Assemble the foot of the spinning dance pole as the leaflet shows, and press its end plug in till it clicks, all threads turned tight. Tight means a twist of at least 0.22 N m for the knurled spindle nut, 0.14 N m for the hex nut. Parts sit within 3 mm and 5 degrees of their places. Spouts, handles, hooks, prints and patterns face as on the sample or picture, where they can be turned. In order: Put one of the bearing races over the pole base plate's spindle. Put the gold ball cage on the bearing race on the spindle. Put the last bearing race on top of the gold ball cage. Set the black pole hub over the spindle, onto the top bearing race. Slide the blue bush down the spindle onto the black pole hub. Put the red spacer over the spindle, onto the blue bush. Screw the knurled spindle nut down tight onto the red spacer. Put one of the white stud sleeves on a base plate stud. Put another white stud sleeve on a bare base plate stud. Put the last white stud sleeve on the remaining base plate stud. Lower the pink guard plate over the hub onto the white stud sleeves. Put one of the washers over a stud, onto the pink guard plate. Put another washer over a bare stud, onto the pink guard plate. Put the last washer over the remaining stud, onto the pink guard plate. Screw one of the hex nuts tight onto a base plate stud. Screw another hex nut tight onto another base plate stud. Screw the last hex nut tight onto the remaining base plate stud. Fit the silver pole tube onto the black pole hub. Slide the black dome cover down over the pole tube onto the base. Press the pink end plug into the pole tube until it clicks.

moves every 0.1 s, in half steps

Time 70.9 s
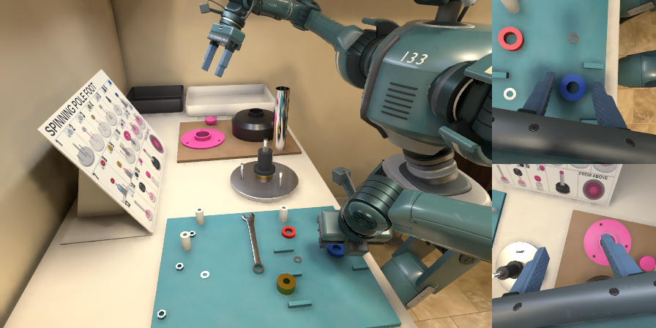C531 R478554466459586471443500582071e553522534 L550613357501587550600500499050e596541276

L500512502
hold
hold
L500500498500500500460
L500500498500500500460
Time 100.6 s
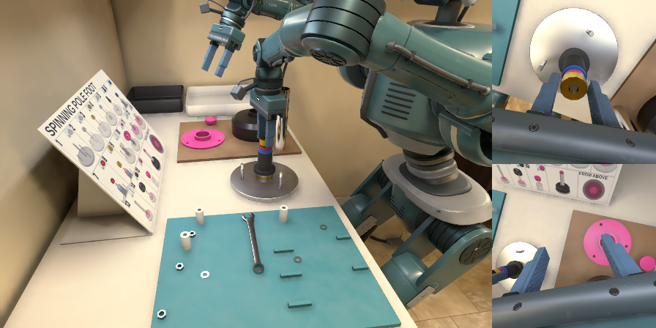C531 R478554466459586471443500582071e553522534 L516587421500600500454500589039e534510352

L500500500502382500500
L500500500502380502500e516464517
L500500498500388500500
L500500500500430500500
L500502500500472500500
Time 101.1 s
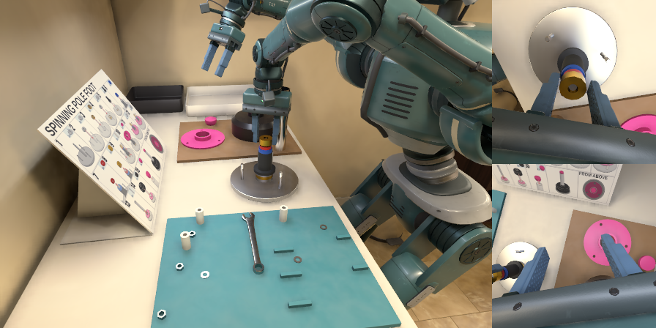C531 R478555466459586471443500582071e553522534 L516587421500600500403500524039e537503356

hold
hold
L500498500500548500461
L500498500500594500500
L500500500500616500500
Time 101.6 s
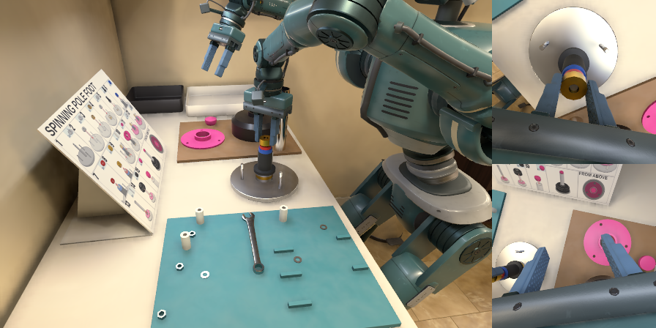C531 R478555466459586471443500582071e553522534 L516587421500600500421499561032e536505354

L500500500498618500500
L500500500498620500500
L500500500498618498500
L500500500498618498500
L500500500498618500500
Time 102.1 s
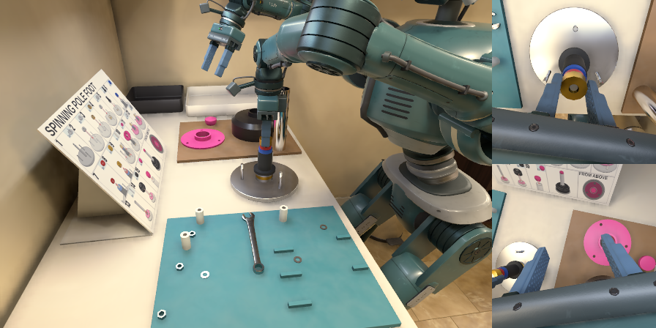C531 R478554466459586471443500582071e553522534 L516587421500600501515499599032e533513351

L500498500498620500500
L500498500498618500500
L500498498498618500500
L500498498498618500500
L500498498498620500500
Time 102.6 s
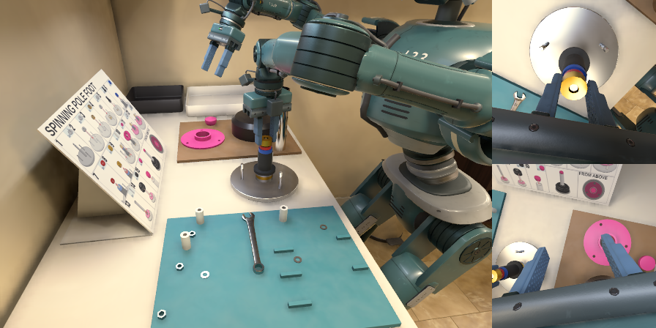C531 R478554466459586471443500582071e553522534 L516588421500600501593499536032e531520349

L500498498498618502500e498510502
L498498498498618502500
L498498498498618502500
L498498500498618502500
L498498500498618502500
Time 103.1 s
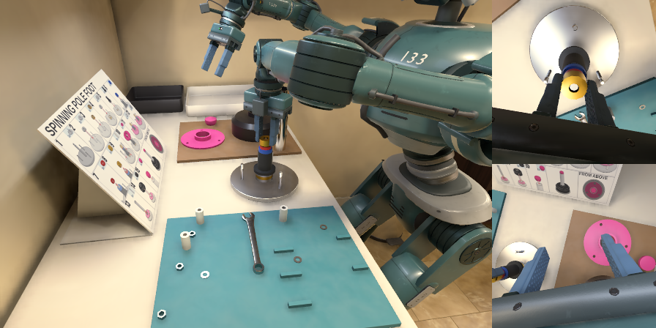C531 R478554466459586471443500582071e553522534 L516588421500600501583500445031e530524348

L498498500498620502500
L498498500498620502500
L498498500498618502500
L498498500498618502500
L498498500498618502500
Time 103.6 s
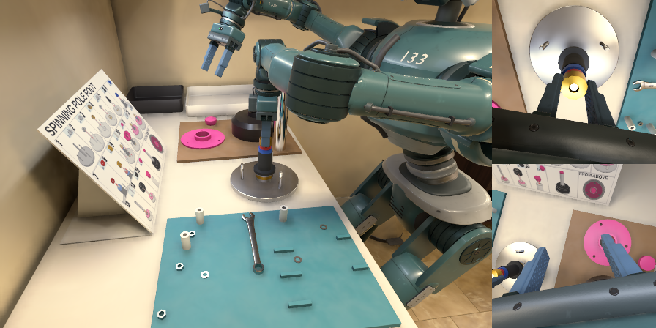C531 R478554466459586471443500582071e553522534 L516588421501600501482501402031e529528348

L498498500498618502500
L498498500498618502500
L498498500498612502500
L498498502497572504500
L498498502497522504510
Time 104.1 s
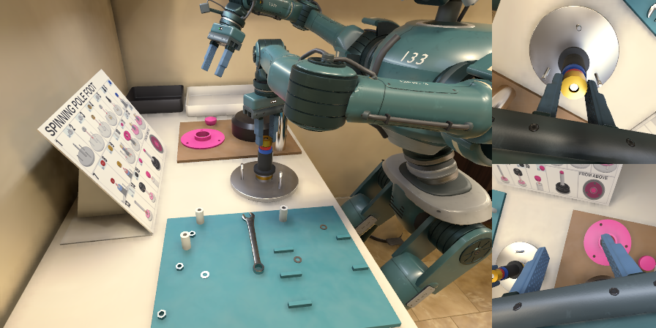C531 R478554466459586471443500582071e553522534 L516588421501600501415501448031e528531348

L498498502499458504508e502484502
L498498500500410502500
L502500500500386500500
L502502500500382500500
L500500500500382502500
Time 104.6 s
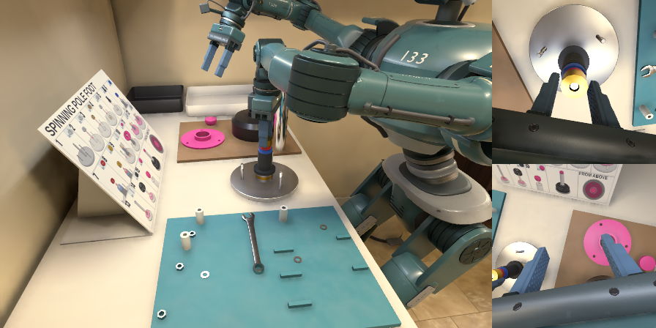C531 R478555466459586471443500582071e553522534 L516588421500600500482500402039e529528348

L500500500500382502500
L500500500502382500500
L500500500502382500500e504482501
L500500500502382500500
L502500500502382500500
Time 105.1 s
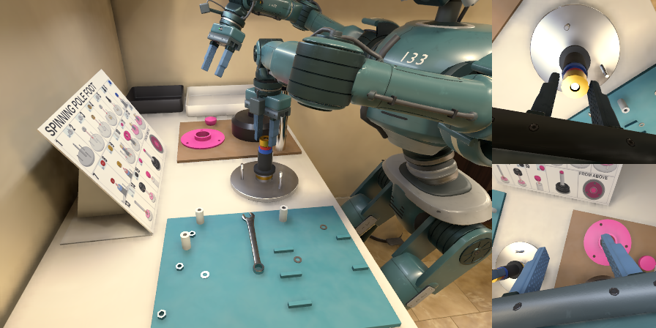C531 R478555466459586471443500582071e553522534 L516588421500600500576500436039e530525348

L502500500502382500500
L500500500500382500500
L500500500500380500500
L500500500502380500500e506476503
L500500500502382502500
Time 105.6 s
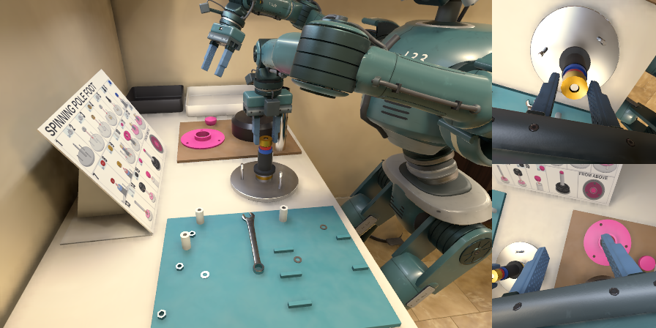C531 R478554466459586471443500582071e553522534 L516588421500600500594500535039e530520349

L500500500502382500500
L500500500502382500500
L498500498500382500500
L500500498500382500500
L500500500500382500500
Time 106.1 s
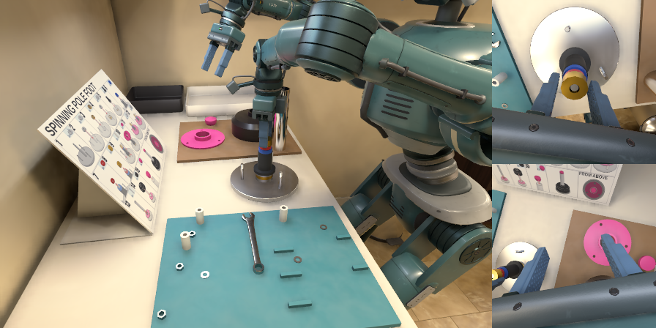C531 R478555466459586471443500582071e553522534 L516588421500600500515500599039e532515351

L500500500502382502500
L500500500502382502500e512468512
L500500500500382500500
L500500500500382500500
L500500500502382500500
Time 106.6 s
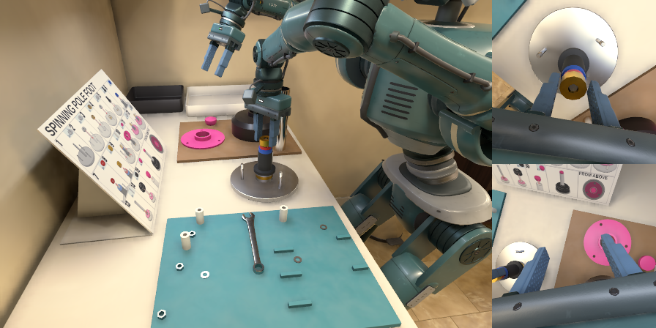C531 R478555466459586471443500582071e553522534 L516588421500600500422500562039e535508354

L500500498502390500500
L500500498500428500500
L500500500
L500500502500496500500
L500500500
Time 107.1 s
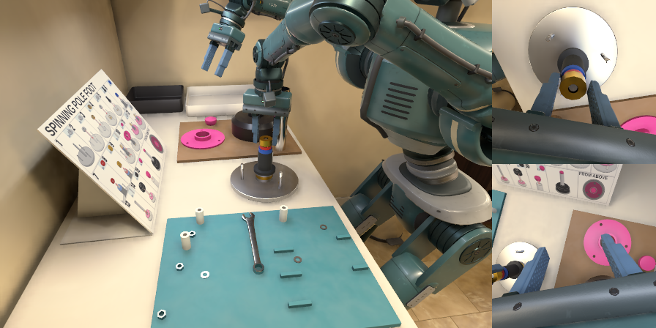C531 R478554466459586471443500582071e553522534 L516587421500600500403500524039e537504355

L500500500500508500461
L500500500500546500500
L500500502500590500500
L500500502500614500500
L500500502498618500500
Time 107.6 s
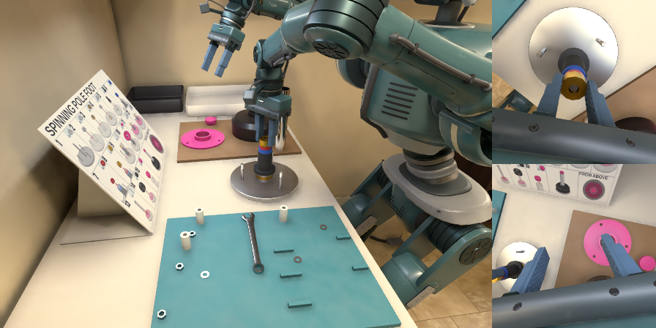C531 R478554465459586471443500582071e553522534 L516588421499600500436499577031e535508353

L500500502498618500500
L500500502498618498500
L500498502498620498500
L500498500498620498500
L500498500496618499500
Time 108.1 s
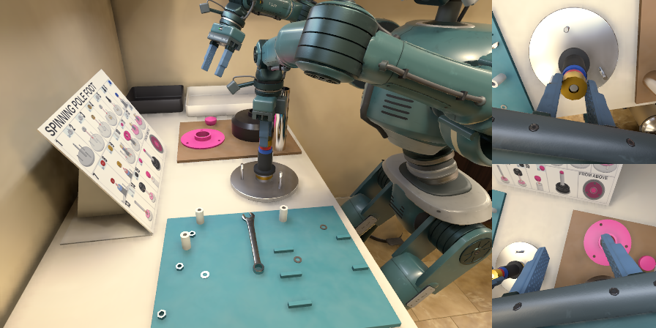C531 R478554466459586471443500582071e553522534 L516588421499600501536499593031e532516350

L500498500496618499500
L500498500496618499500e496514501
L500498500496618499500
L500498500496618501500
L498498500496618501500
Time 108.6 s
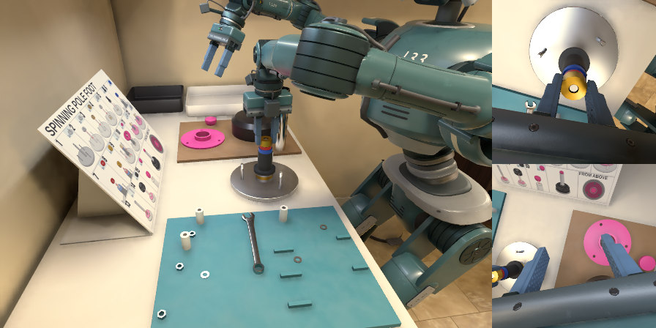C531 R478554466459586471443500582071e553522534 L516588421500600501599500515031e530521349

L498498500498618502500
L498498500498620502500
L498498500498620502500
L498498500498618502500
L496498499498618502500
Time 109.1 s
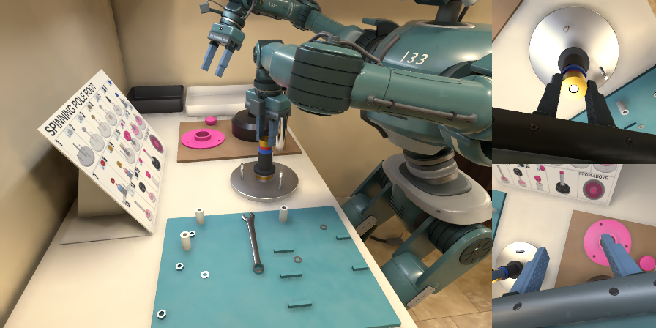C531 R478554466459586471443500582071e553522534 L516588421501600501570500428031e529526348

L496498499498618502500
L496498501498618502500
L496498501498618502500e500502502
L496498501498618502500
L496498501498620502500
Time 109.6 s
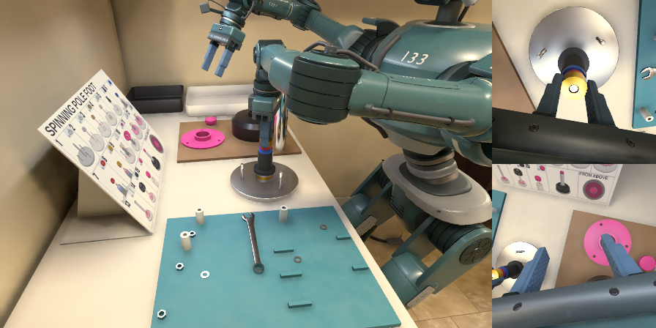C531 R478554465459586471443500582071e553522534 L516588421501600501472501404031e529529348

L495498503500620502500
L495498503500612502500
L495498503499572504500
L495496503499520504510
L497496504499458504508
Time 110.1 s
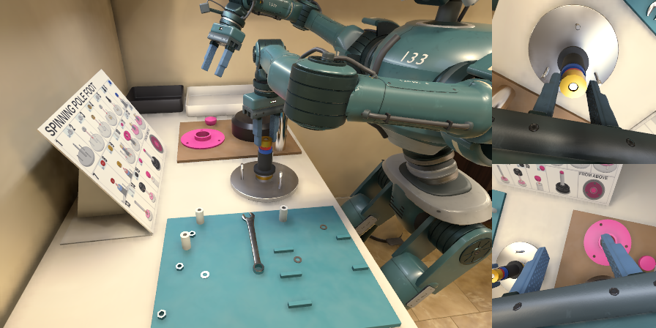C531 R478554465459586471443500582071e553522534 L516588421500600501415501447036e528531348

L500500502500410502500
L502502500500386500500
L500502500502382500500e502484500
L500500500502382500500
L500500500502382500500
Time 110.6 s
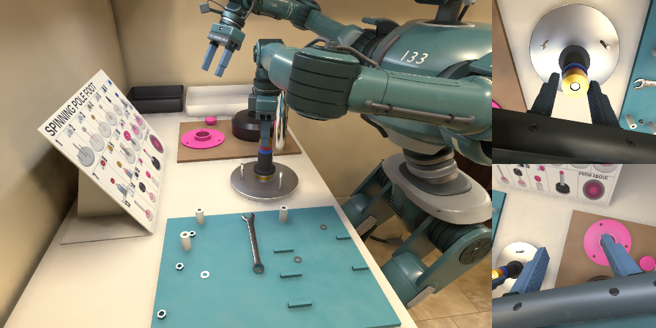C531 R478554466459586471443500582071e553522534 L516588421500600500502500400039e529528348

L500500500500382500500
L500500500500382500500
L502500500502382500500
L500500500502382500500
L500500498502382500500e504482503
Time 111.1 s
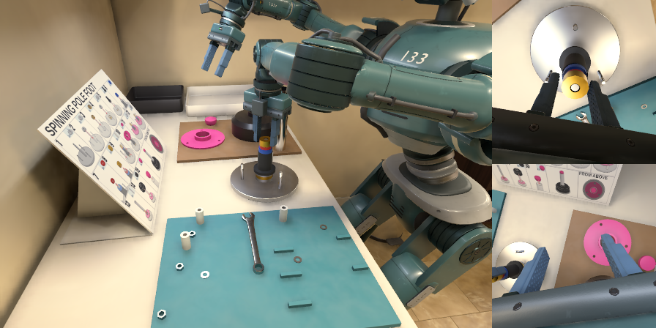C531 R478554466459586471443500582071e553522534 L516588421500600500588500453039e529525348

L500500500500382500500
L500500500500382500500
L500500500502382500500
L500500500502382502500
L500500500500382502500e507474505
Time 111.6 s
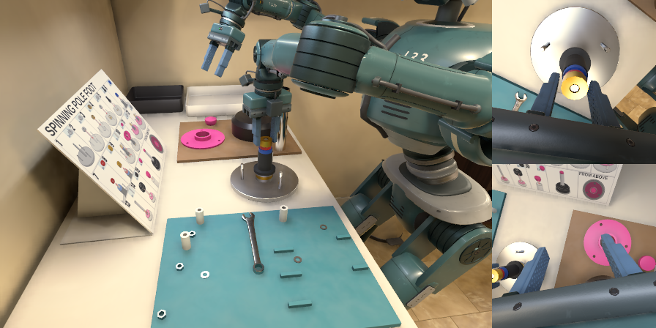C531 R478554466459586471443500582071e553522534 L516588421499600500585500553039e530520349

L500500500500382500500
L500500500502380500500
L500500500502380500500
L500500500502382500500
L500500500500382500500
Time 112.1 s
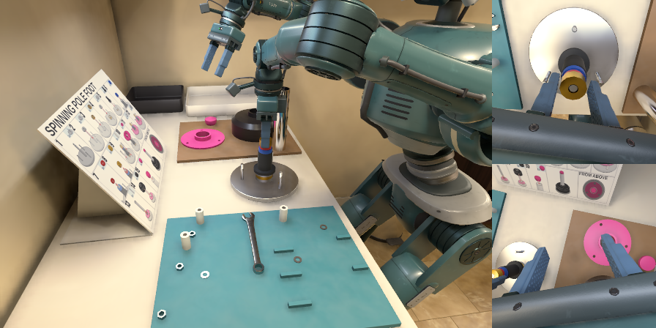C531 R478554466459586471443500582071e553522534 L516588421500600501495499600039e532515351

L500500498500382500500
L500500498500382500500e512468512
L500500500502382500500
L500500500500382502500
L500500500500390500500
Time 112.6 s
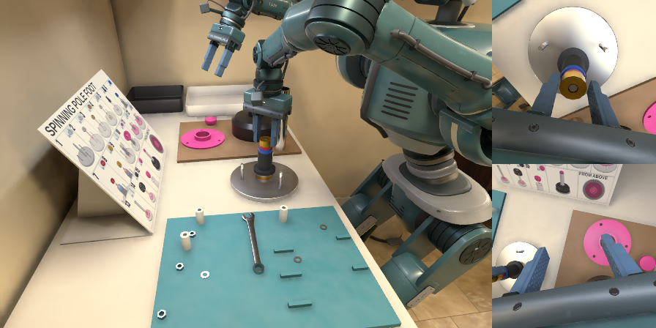C531 R478554466459586471443500582071e553522534 L516588421500600500411500545039e535507354

L500500500500428500500
hold
hold
hold
L500500500500544500461
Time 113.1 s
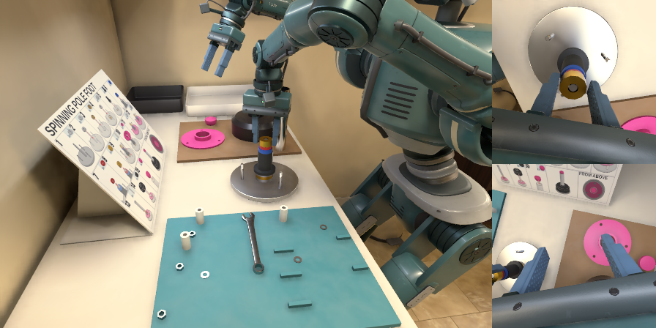C531 R478554466459586471443500582071e553522534 L516588421500600500404500527039e536505355

L500500500500588500500
L500500500500610500500
L498500500500610500500
L498500500500612500500
L498500500498612500500
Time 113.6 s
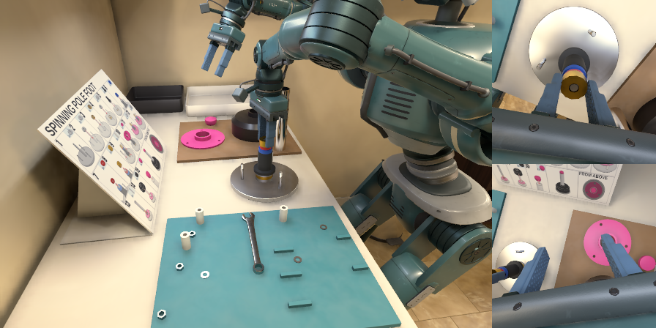C531 R478554466459586471443500582071e553522534 L516588421500600501468499595032e533511352

L498500500498612500500
L498500500498610500500
L498500500498610500500
L498500500498610500500
L498500500498612500500
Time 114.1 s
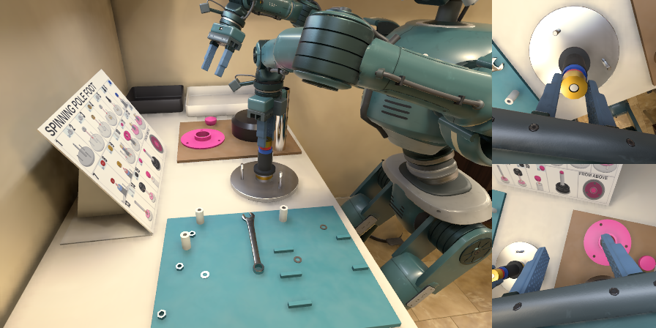C531 R478554466459586471443500582071e553522534 L516588421500600501561499579032e531518350

L498498502498612502500
L498498502498610502500
L498498502500610502500
L498498502500612500500
L498498502500608500500e498508498
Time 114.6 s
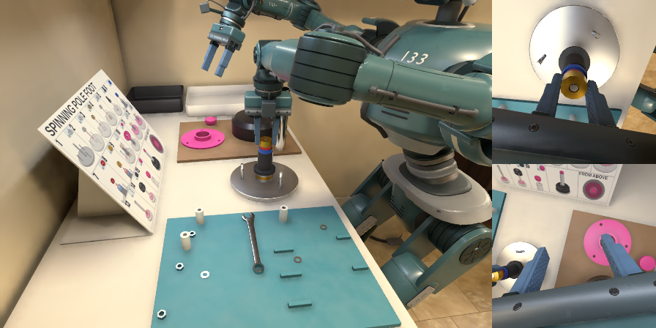C531 R478554466459586471443500582071e553522534 L516588421500600500600500502032e530523349

L498498502500588500500
L498498502500566500500
L498498502500554500500
L498498502500550500500
L498498502500550500500
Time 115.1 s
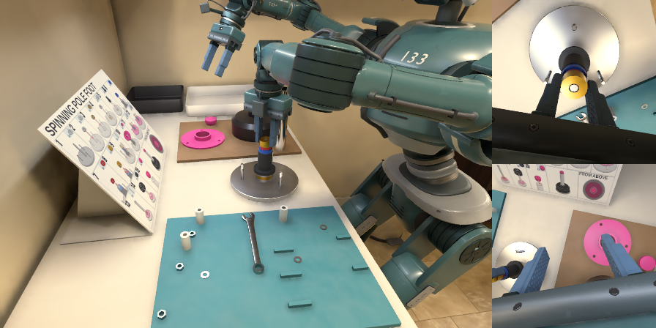C531 R478554466459586471443500582071e553522534 L516588421500600500580500439032e529525348

L498498502500550500500
L498498502500552500500
L498498502498552500500
L498498502498550500500
L498498502500550500500
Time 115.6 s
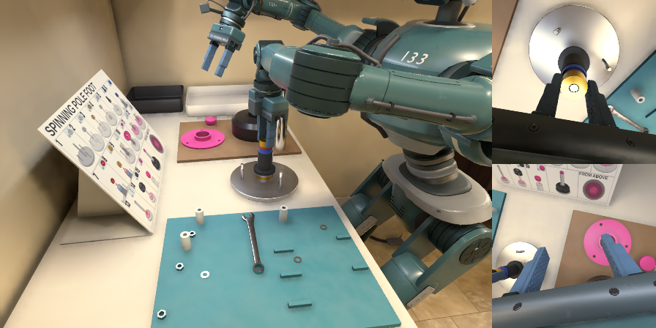C531 R478554466459586471443500582071e553522534 L516588421500600500545500411032e529527348

L498498502500552502500
L498498502500552502500
L498498502500550500500
L498498502498550500500
L498498502498552500500
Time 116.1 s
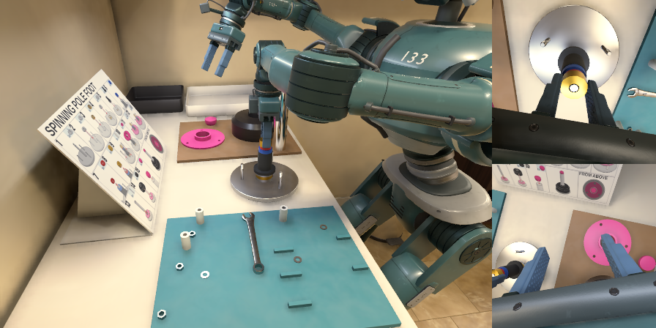C531 R478554466459586471443500582071e553522534 L516588421500600500501500400032e529528348

L498498502500552502500
L498498502500552502500
L498498502500548502500
L498498502500534502500
hold
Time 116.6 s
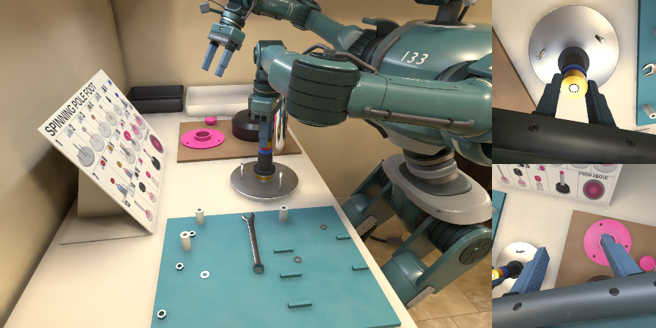C531 R478554466459586471443500582071e553522534 L516588421500600501467501406032e529530348

hold
hold
L500500500500500500500
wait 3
L500500500500500500510
hold
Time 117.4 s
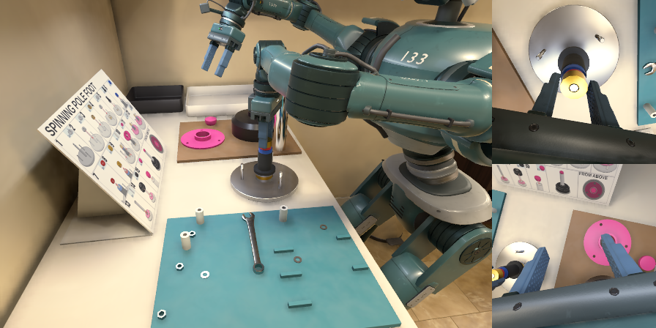C531 R478554466459586471443500582071e553522534 L516588421500600501466501406037e529530348

hold
hold
L500490500500502500500
L500466500500504502500
L501450492500496502500
L504454472500478500500
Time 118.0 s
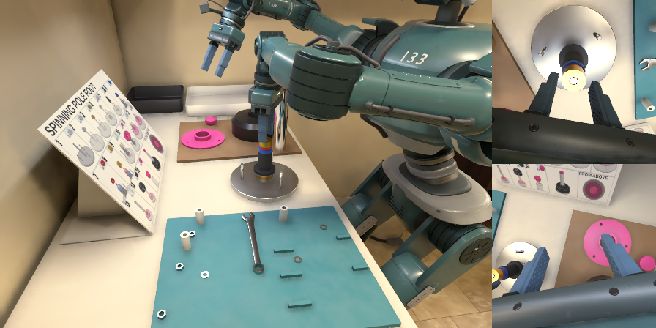C531 R478554466459586471443500582071e553522534 L516583421499600500466500406042e529527347

L510476449500456500486
L516510426500438500500
L518538410500426500500
L520552402500418498500
L522552402500416500500
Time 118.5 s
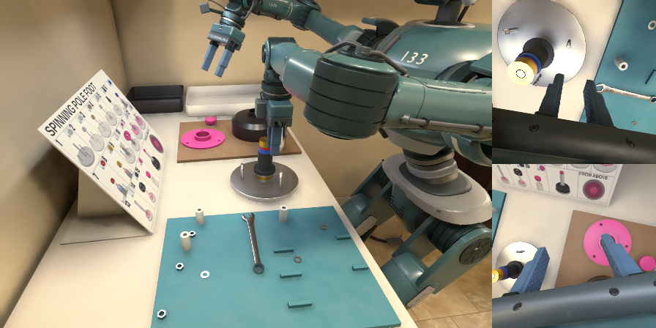C531 R478554466459586471443500582071e553522534 L520586401500600500521500402028e533527328

L521548404500420500500
L518546414502428500500
L516544428500438500500e534514437
L510542447500454500500e528510454
L505544470500474500500
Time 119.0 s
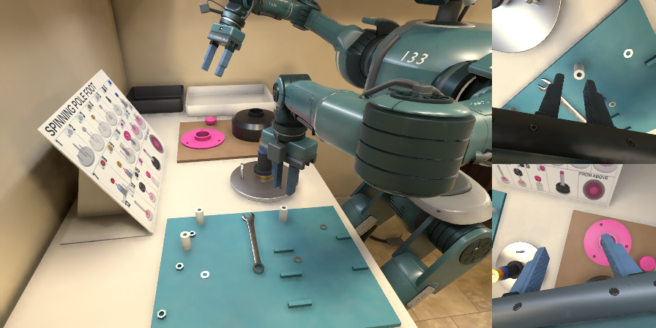C531 R478554466459586471443500582071e553522534 L525598381499600500572501431028e542531309

L502542488
L500524498
L500506500500500500500
hold
hold
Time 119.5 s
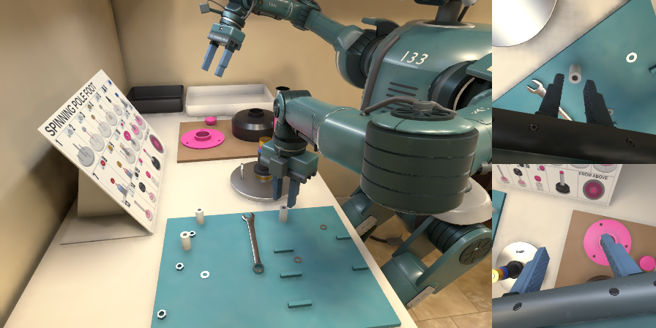C531 R478554466459586471443500582071e553522534 L525603380499600500575501434028e543534308

L500518500
L502536498498500498500
L502540498
L500528500500500500500
L500516500
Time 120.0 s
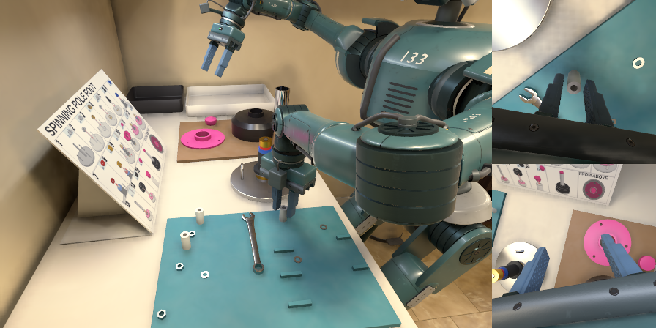C531 R478554466459586471443500582071e553522534 L525611379500600500575500434028e542538309

L500506500
hold
L500500500500500500472
hold
hold
hold
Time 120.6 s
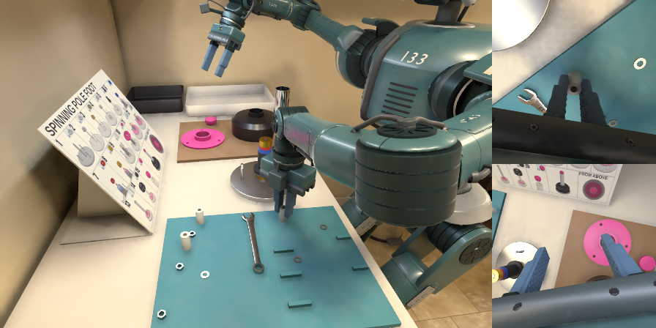C531 R478554466459586471443500582071e553522534 L525611379500600500575500434016e542538309

hold
hold
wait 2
L497480504
L492460511
L476452537
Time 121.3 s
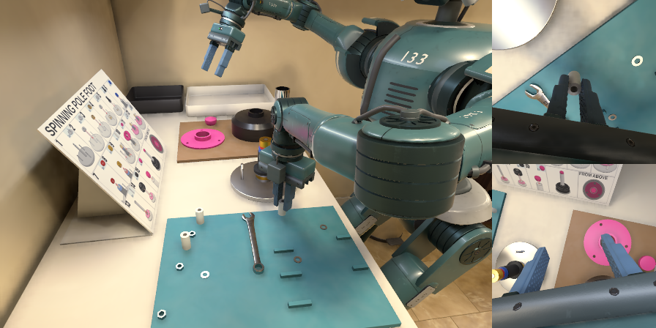C531 R478554466459586471443500582071e553522534 L524606381500600500575500434016e542536309

L461458565
L449464581
L446468587
L446468587
L446470585
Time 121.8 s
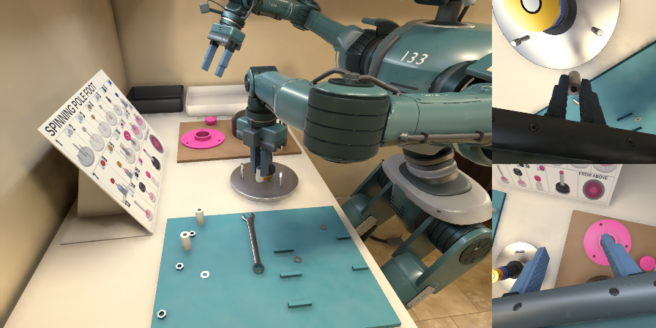C531 R478554466459587471443500582071e553522534 L511597402501600500575499434016e532533329

L446470583
L449472579
L459478564
L472486546
L486492522
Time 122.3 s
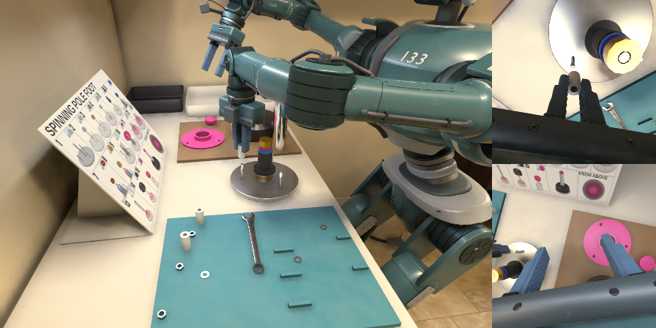C531 R478554466459586471443500582071e553522534 L500591418500600500575499434016e528532349

L495496507
hold
hold
L504516503
L506532503
L506536503
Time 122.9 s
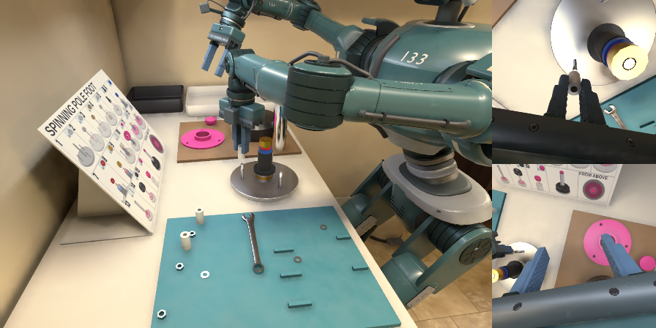C531 R478554466459586471443500582071e553522534 L500594419500600500575500434016e528533350

L504532503
L502532500
L500538500
L500558500
L500578500
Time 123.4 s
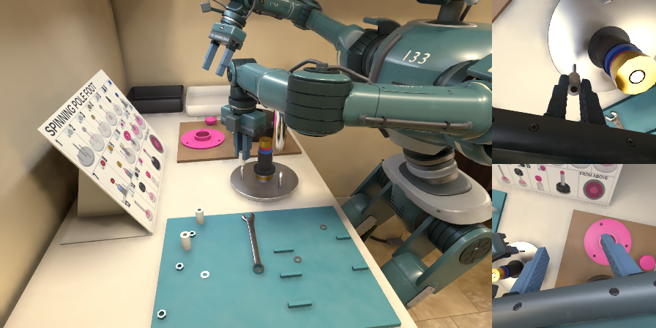C531 R479554465459586471443500582071e553522534 L501601419500600499575500434016e528536351

L498564500
L500534502
L500512502
hold
hold
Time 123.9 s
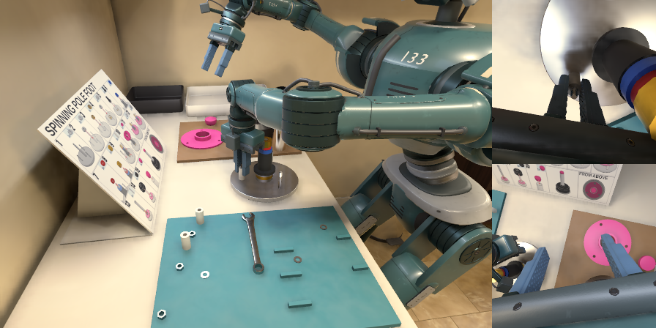C531 R478554465459586471443500582071e553522534 L501610419500600500575500434016e528541351

hold
L500500502500500500510
hold
hold
hold
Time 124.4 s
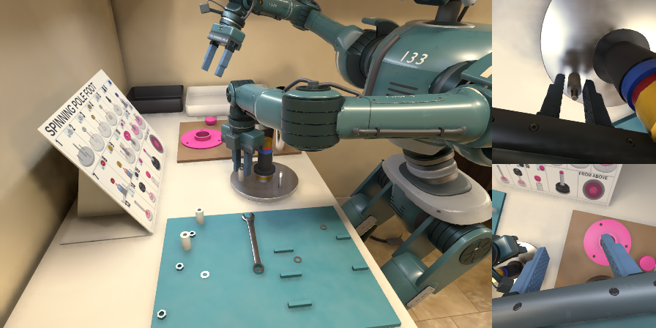C531 R478554466459586471443500582071e553522534 L501610419500600500575499434026e528541351

L500496498
L499478496500498500500
L495462491500492500500e502470488
L484466475500478500500
L473482453500462500500
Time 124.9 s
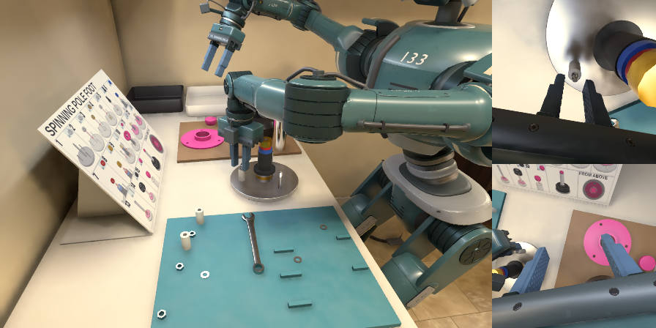C531 R478555466459586471443500582071e553522534 L500604417500600500580500440026e528537349

L462494433500444500500
L454498418500432500503
L450500409500424500500
L446500404500422502500
L448500409500424502500
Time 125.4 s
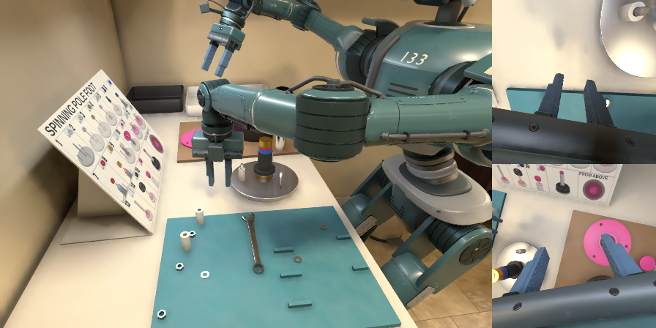C531 R478554466459586471443500582071e553522534 L487604393500600500600500503029e530536336

L453498416500428500500
L461500429500440500500
L469500442500452500500
L478500460500466500500
L486500473500478500500
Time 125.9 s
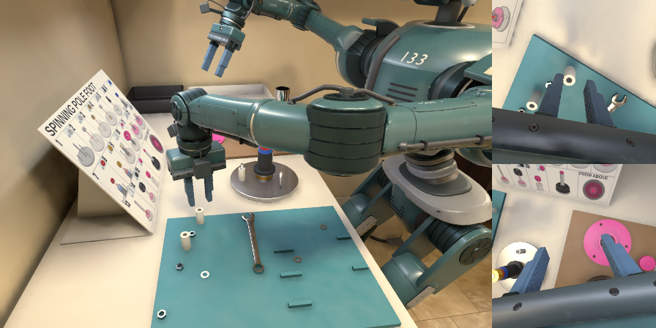C531 R478554466459586471443500582071e553522534 L478604378500600500589499546029e532537328

L492500487
hold
hold
hold
L502518500500500502500
L502534500
